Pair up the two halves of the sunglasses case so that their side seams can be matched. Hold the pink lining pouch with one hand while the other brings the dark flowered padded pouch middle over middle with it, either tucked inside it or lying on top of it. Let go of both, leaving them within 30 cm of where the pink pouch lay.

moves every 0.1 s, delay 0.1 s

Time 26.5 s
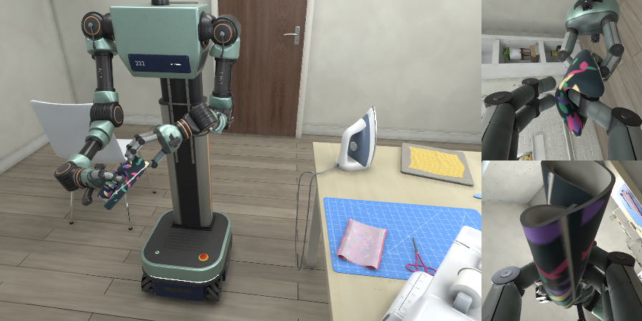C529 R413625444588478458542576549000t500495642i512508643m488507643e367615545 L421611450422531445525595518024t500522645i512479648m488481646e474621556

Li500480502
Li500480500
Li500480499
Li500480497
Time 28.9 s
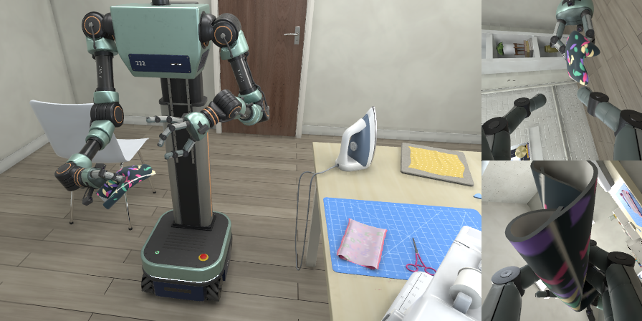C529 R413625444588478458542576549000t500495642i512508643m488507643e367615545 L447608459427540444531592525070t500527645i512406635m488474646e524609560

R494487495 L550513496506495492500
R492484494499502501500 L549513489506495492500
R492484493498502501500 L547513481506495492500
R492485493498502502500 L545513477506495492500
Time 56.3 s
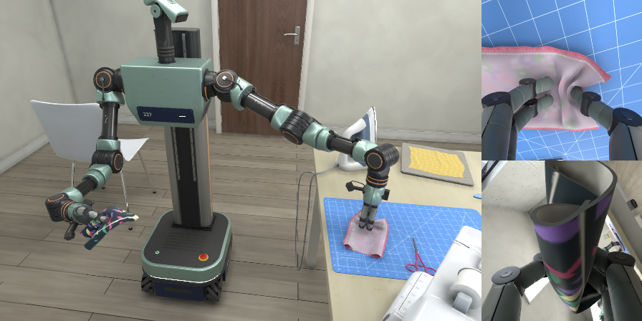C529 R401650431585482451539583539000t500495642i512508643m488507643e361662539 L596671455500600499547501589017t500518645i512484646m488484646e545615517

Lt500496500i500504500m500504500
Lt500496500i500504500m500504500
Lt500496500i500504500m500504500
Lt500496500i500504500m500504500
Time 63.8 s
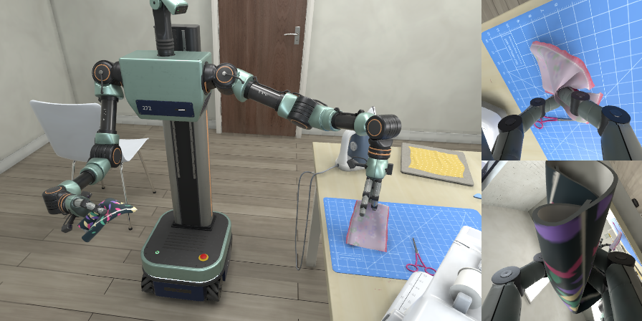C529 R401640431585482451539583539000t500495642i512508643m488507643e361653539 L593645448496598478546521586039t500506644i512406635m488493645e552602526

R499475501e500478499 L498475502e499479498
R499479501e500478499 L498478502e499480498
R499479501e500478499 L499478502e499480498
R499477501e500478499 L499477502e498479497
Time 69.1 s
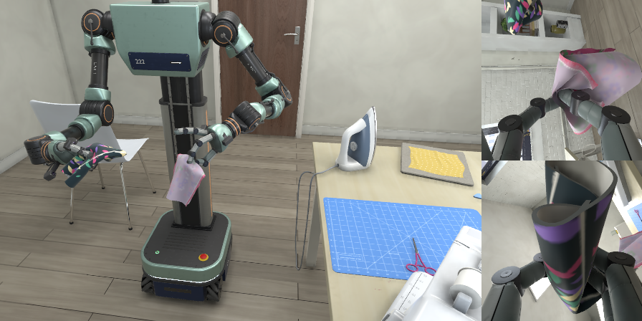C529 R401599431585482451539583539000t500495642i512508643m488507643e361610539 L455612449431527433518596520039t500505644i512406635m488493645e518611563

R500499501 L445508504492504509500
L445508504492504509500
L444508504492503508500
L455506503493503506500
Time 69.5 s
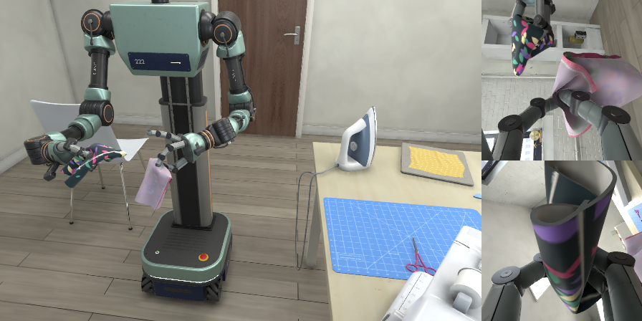C529 R401599431585482451540583539000t500495642i512508643m488507643e361610539 L432616450425510434507599507039t500505644i512406635m488493645e485619566

L475503502496502504500
hold
hold
L502499501
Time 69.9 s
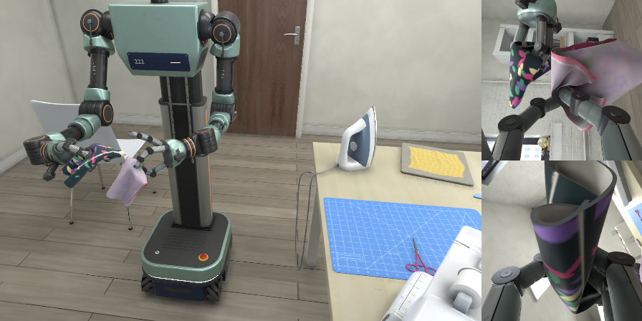C529 R401599431585482451540583539000t500495642i512508643m488507643e361610539 L423617450424503436502600502039t500505644i512406635m488493645e478619567

hold
hold
hold
hold
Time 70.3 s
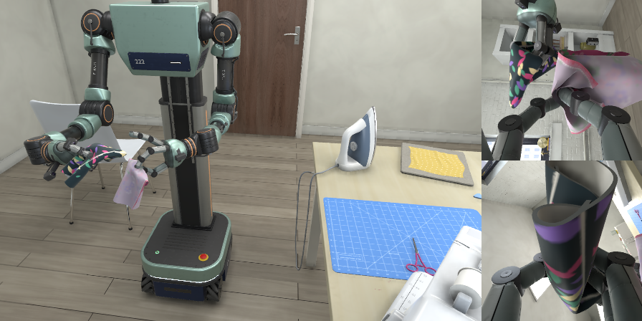C529 R401599431585482451540583539000t500495642i512508643m488507643e361610539 L423617450423503436502600502039t500505644i512406635m488493645e478619567

L501499501
hold
hold
hold
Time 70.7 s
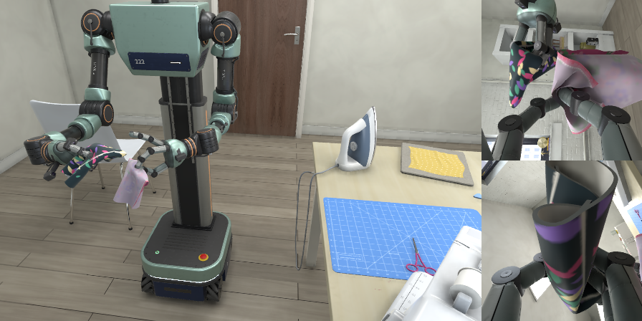C529 R401599431585482451539583539000t500495642i512508643m488507643e361610539 L423617450423503436502600502039t500505644i512406635m488493645e478619567

hold
hold
hold
hold
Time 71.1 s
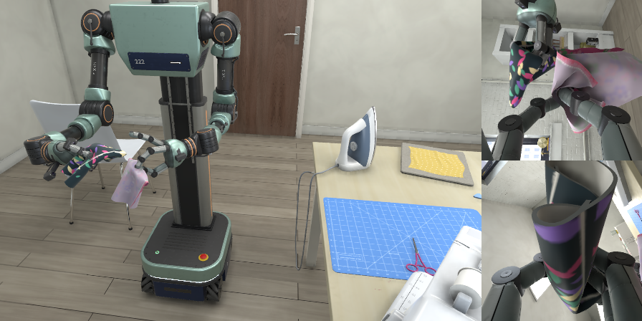C529 R401599431585482451539583539000t500495642i512508643m488507643e361610539 L423617450424503436502600502039t500505644i512406635m488493645e478619567

hold
hold
hold
hold
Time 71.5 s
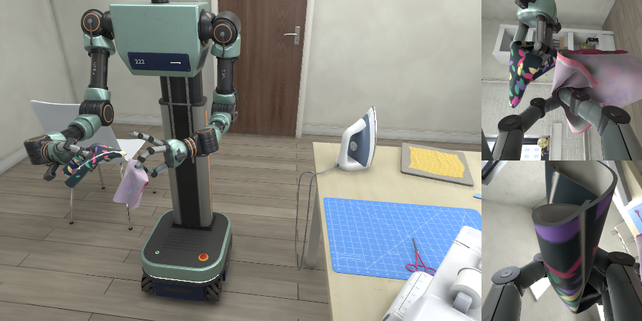C529 R401599431585482451539583539000t500495642i512508643m488507643e361610539 L423617450424503436502600502039t500505644i512406635m488493645e478619567

hold
hold
hold
hold
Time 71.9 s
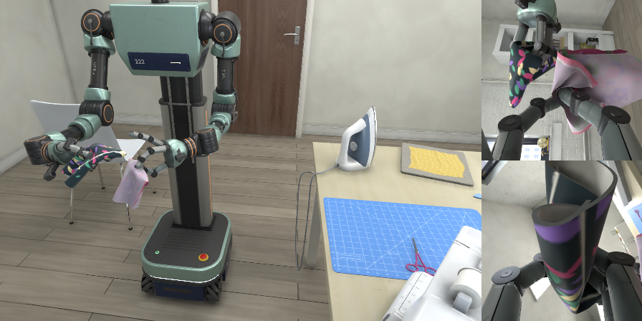C529 R401599431585482451539583539000t500495642i512508643m488507643e361610539 L423617450424503436502600502039t500505644i512406635m488493645e478619567

hold
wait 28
R501498503
R509499510
R517499518
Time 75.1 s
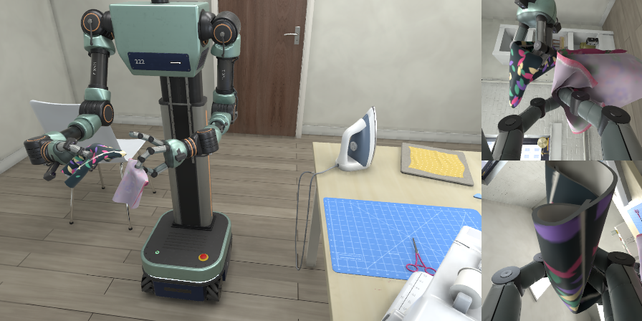C529 R401598431585482451539583538000t500495642i512508643m488507643e362611540 L423617450424503436502600502039t500505644i512406635m488493645e478619567

R522499522
R523499521 L501499501
R521506518
R517513514
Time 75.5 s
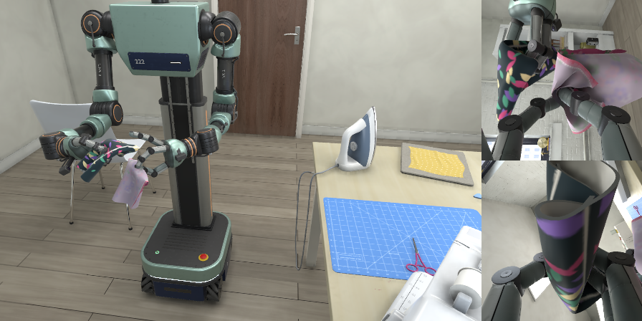C529 R410599439585482451540583538000t500495642i512508643m488507643e370614548 L423617450423503436502600502039t500505644i512406635m488493645e478619566

R510521509
R504526504
R500530501
R499528501
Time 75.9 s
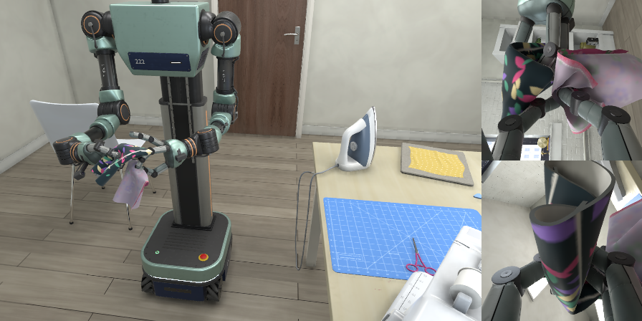C529 R414609442585482451540583539000t500495642i512508643m488507643e371615550 L423617450424503436502600502039t500505644i512406635m488493645e478619566

R499516501
R500505501
hold
hold
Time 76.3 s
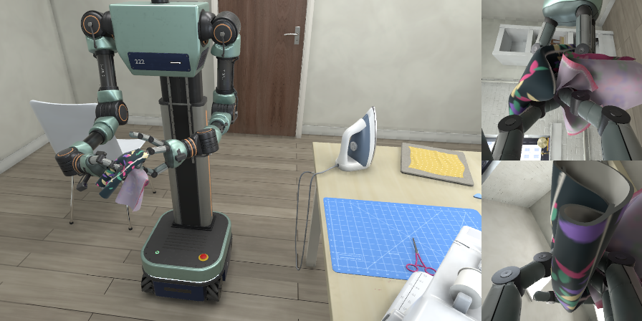C529 R414615442585482451540583538000t500495642i512508643m488507643e371615550 L423617450424503436502600502039t500505644i512406635m488493645e478619566

hold
hold
hold
hold
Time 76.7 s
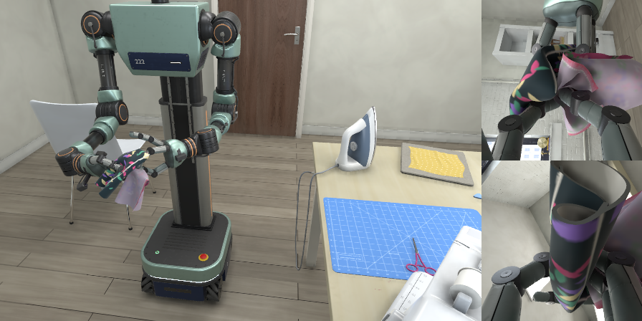C529 R414615442585482451540583539000t500495642i512508643m488507643e371615550 L423617450424503436502600502039t500505644i512406635m488493645e478619566

hold
hold
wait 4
Li500506504
Li500517510
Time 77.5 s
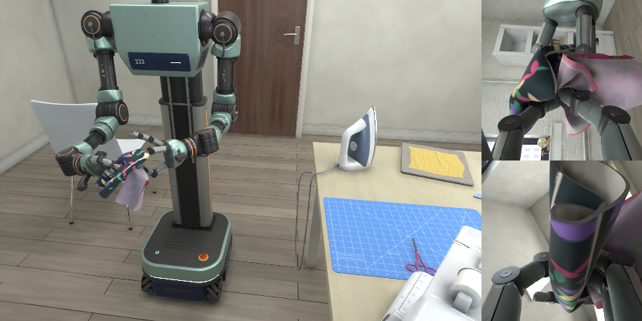C529 R414615442585482451539583539000t500495642i512508643m488507643e371615550 L423617450424503436502600502039t500505644i512406635m488493645e478619566

hold
Li500519509
Li500520507
Li500520506
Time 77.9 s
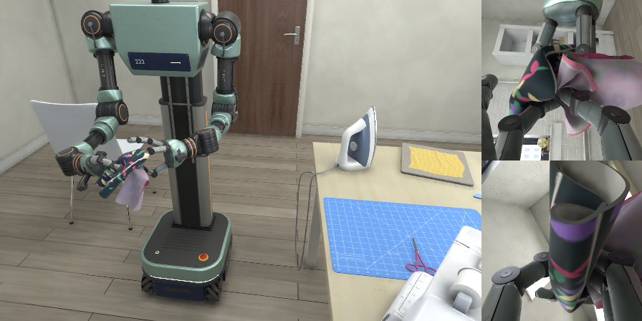C529 R414615442585482451539583539000t500495642i512508643m488507643e371615550 L423617450424503436502600502029t500505644i512426647m488493645e478619566

Li500521505
Li500521503
Li500521502
Li500521500
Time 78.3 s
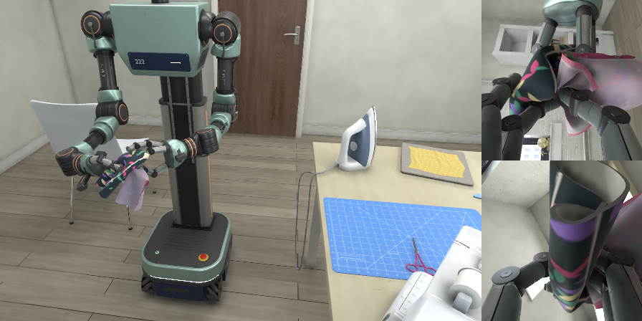C529 R414615442585482451539583539000t500495642i512508643m488507643e371615550 L423617450424503436502600502016t500505643i512452652m488493645e478619566

Li500521499
Li500520497
Li500520496
Li500519495
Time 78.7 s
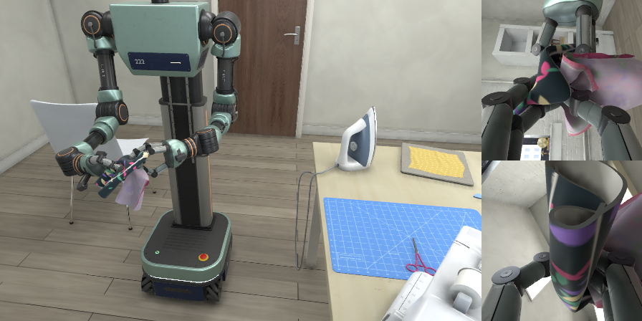C529 R414615442585482451539583539000t500495642i512508643m488507643e371615550 L423617450424503436502600502003t500505643i512477651m488493645e478619566

Li500519493
Li500516493
hold
Li500512493
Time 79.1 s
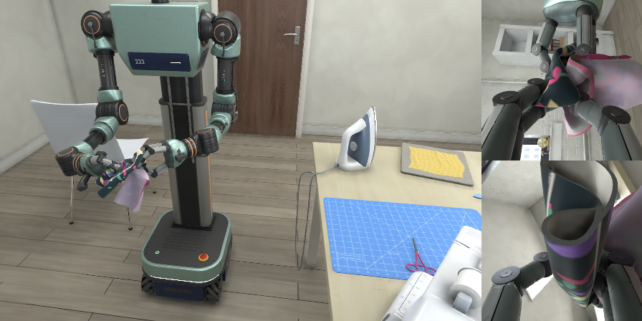C529 R414615442585482451539583539000t500495642i512508643m488507643e371615550 L423617450424503436502600502000t500506644i512491647m488493644e478619566

hold
Li500512493
Li500512493
Li500513493
hold
Rt500480503i500515504m500516504 Li500513493
Rt500473503i500522504m500523504
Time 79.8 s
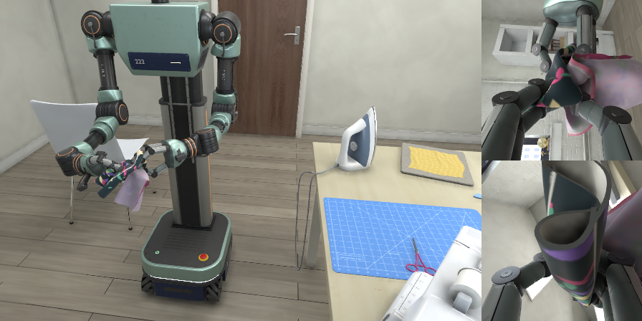C529 R414615442585482451539583539000t500494642i512508643m488508643e371615550 L423617450424503436502600502000t500507644i512492645m488494644e478619566

Rt500472502i500525504m500525504
Rt500491501i500509502m500518502
R501499501t500502500i500499500m500512501
Rt500506500m500509501 Li500512493
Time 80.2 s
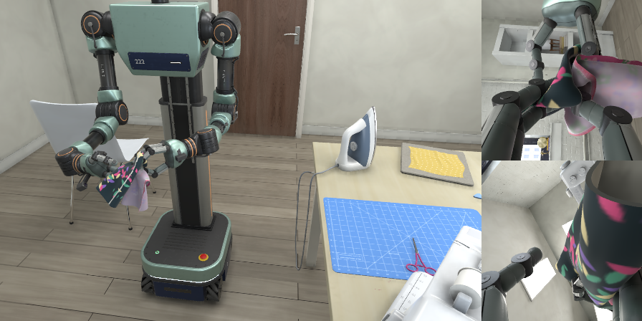C529 R413614442585482451540583538042t500469646i512529647m488528646e371615549 L424617450424504436503600503000t500508644i512493645m488495644e478619567

hold
Rt500502500i500498500m500506501
Li500512493
Rm500505502
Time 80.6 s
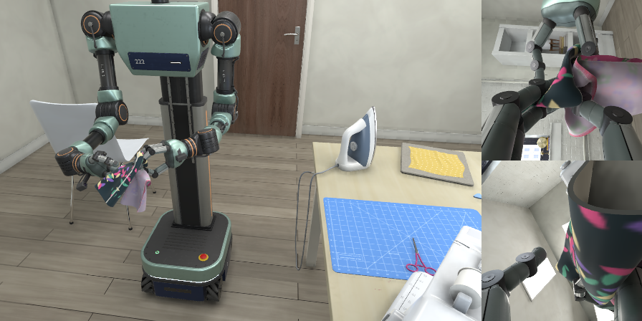C529 R414614442585482451540583538036t500474645i512525647m488528646e371615549 L424617450424504436503600503000t500508644i512493644m488495644e478619567

Rm500504502
Rm500503502 Li500513493
R491501507m500503501
R473503516m500503501
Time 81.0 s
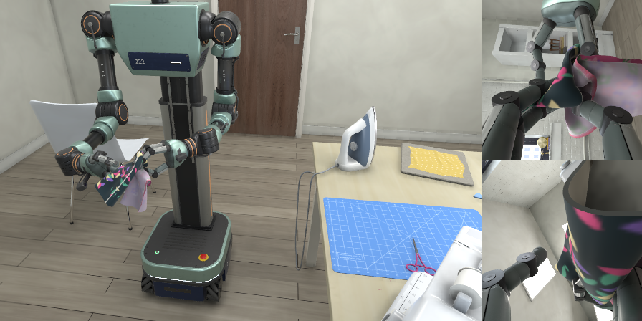C529 R413614442585482451539583538035t500474645i512525647m488527648e370615550 L424617450424504436503600503000t500508644i512493644m488495644e478619567

R458505524m500501500
R453505525m500496499
R454505525m500495499
R455504524m500496499
